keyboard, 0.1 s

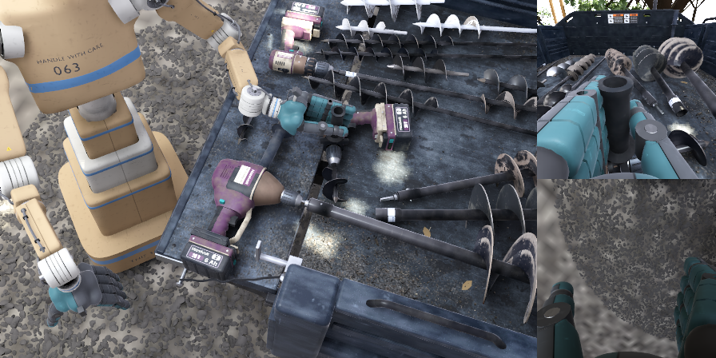R -455 1549 512, -1 100 0, 89 0 45, 156, tips 0 -96 181, 43 93 184, 14 93 184, -14 93 184, -43 93 184. L 239 1421 1025, 96 13 -24, -24 -1 -97, 25, tips 0 12 192, 43 -39 198, 14 -39 198, -14 -39 198, -43 -40 198. Camera 1581, 2 86 51, 100 -2 0

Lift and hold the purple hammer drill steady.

L> r7 w1 x16 thumb 0 -1 -3 index 0 3 -1 middle 0 3 -1 ring 0 2 -1 little 0 2 -1
